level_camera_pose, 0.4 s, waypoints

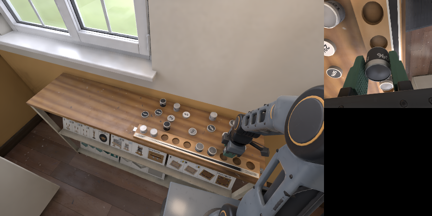R 287 627 288, 0 100 0, -34 0 -94, 35. Base. Camera 718, 0 77 64, 100 0 0
R572657322500600500466500406035 B500500500

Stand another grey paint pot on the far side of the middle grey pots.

R571662322500600500466500406024
